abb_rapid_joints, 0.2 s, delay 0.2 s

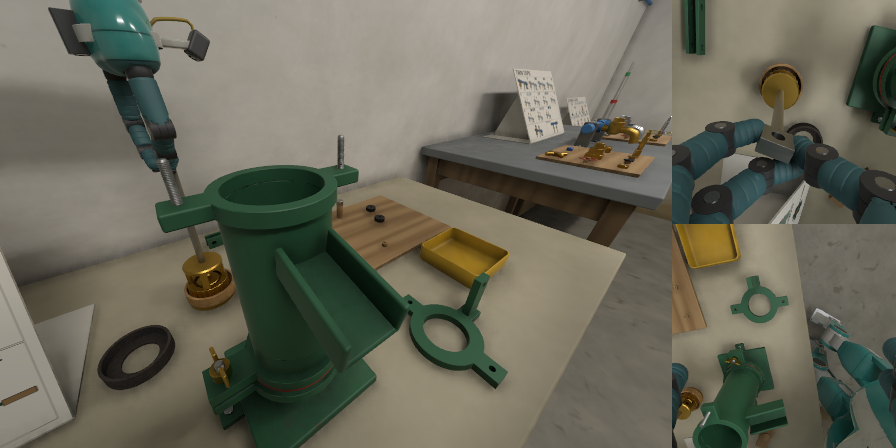R joints 98 72 -54 117 -66 105 44, 361 -197 386, 0 1 -100, -88 -48 -1, 126, tips 0 -75 146, 12 74 147, -12 74 147. L joints 99 63 -86 96 -79 81 -82, 489 207 232, 1 0 -100, -71 -70 -1, 0, tips 0 10 145, 12 -20 145, -12 6 141. Torso joints 481. Base. Head 0 30. Camera 198 0 310, 87 0 -50, 0 -100 0
T_ROB_R: MoveAbsJ [98.0,71.9,-54.3,116.9,-66.3,104.7,43.6], vmax, fine, tool0;
T_ROB_R: g_MoveTo 126.1;
T_ROB_R: Set_thumb [0.0,-75.2,145.5];
T_ROB_R: Set_index [11.5,73.9,146.8];
T_ROB_R: Set_middle [-11.5,73.9,146.6];
T_ROB_L: MoveAbsJ [99.3,62.7,-86.4,96.3,-79.1,80.5,-82.3], vmax, fine, tool0;
T_ROB_L: g_MoveTo 0.2;
T_ROB_L: Set_thumb [0.0,10.2,144.7];
T_ROB_L: Set_index [11.5,-20.2,145.5];
T_ROB_L: Set_middle [-11.5,6.1,140.9];
Set_torso [480.6];
Set_base [0.0,0.0,0.0];
Set_head [-0.1,30.1];

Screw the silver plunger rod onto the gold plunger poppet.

T_ROB_R: MoveAbsJ [98.1,72.0,-54.2,116.9,-66.3,104.8,43.6], vmax, fine, tool0;
T_ROB_R: Set_thumb [0.0,-74.3,145.9];
T_ROB_R: Set_index [11.5,73.5,146.7];
T_ROB_R: Set_middle [-11.5,74.2,146.5];
T_ROB_L: MoveAbsJ [97.1,63.1,-83.7,95.7,-80.1,81.9,-134.3], vmax, fine, tool0;
T_ROB_L: g_MoveTo 0.0;
T_ROB_L: Set_thumb [0.0,-13.4,131.9];
T_ROB_L: Set_index [11.5,11.5,129.1];
T_ROB_L: Set_middle [-11.5,16.6,134.0];
Set_base [0.1,-0.1,0.0];
